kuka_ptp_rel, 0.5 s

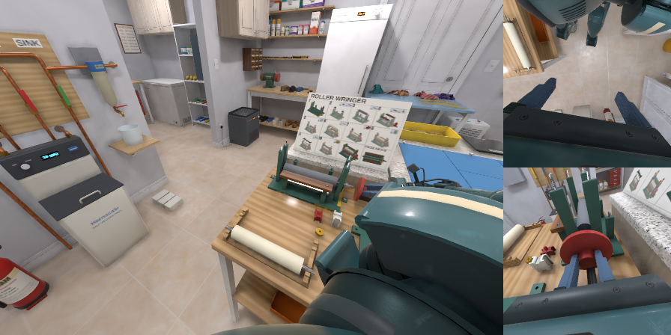R joints 99 115 -137 53 5 79 -121, 202 -686 80, 87 36 -35, 38 -92 0, 29. L joints 153 38 -101 113 -34 98 -106, 260 124 419, 0 0 -100, 0 100 0, 110. Torso joints 384. Base. Head -39 34. Camera 98 -55 510, 64 -51 -57, -62 -78 0

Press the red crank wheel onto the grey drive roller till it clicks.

R: PTP_REL {A1 0.29, A2 -0.21, A3 -0.25, A4 0.20, A5 0.05, A6 -0.42, A7 0.02}
R: GRIP(21.1)
L: PTP_REL {A1 0.00, A2 -0.06, A3 0.01, A4 -0.04, A5 0.01, A6 0.00, A7 0.01}
